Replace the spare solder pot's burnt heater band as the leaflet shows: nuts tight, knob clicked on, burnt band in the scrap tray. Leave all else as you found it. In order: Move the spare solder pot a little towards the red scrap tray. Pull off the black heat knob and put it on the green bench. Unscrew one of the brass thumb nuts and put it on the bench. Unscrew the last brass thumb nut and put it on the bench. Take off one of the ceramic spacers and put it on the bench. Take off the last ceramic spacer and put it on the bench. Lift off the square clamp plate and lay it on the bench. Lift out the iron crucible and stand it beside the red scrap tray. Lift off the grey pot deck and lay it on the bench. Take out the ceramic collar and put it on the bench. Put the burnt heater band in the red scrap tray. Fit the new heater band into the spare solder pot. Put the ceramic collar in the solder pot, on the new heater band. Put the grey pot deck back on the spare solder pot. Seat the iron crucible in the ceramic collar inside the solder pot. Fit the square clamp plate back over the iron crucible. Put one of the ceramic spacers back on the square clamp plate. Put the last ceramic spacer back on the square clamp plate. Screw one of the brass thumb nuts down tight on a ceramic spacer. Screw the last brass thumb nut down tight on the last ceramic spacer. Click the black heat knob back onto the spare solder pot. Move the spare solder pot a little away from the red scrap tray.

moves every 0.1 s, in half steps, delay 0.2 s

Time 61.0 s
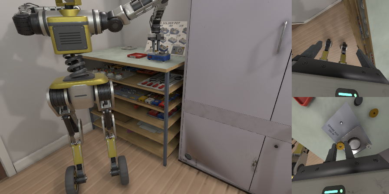C524 R517559590500600500589500546024e521471526 L378541593500600500597500526110e315489558

R498500499500392500500e510524490
R498500499500380500500
R498500499500378500500
R498500499500378500500
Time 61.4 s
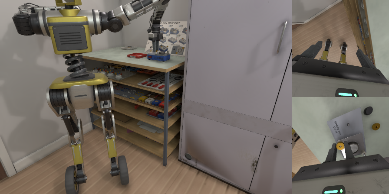C524 R517559590500600500560500580024e522474525 L378541593500600500597500526110e315489558

R498500499502378501500
R498500499502378501500
R498500499500378500500
R498500499500378500500e508518493
